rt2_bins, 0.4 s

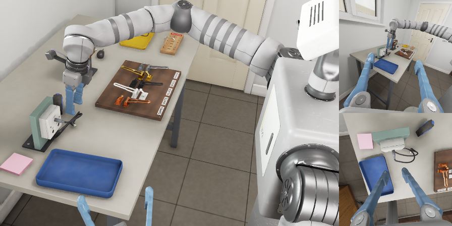R 680 -200 198, 15 -8 -98, -9 -99 7, 40. L 423 252 328, 38 -92 -7, -92 -38 -1, 124. Camera 294 758 960, 6 -79 -61, -99 -14 9

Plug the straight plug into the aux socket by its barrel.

0 124 128 131 128 128 128 173 128 128 128 128 128 128 0
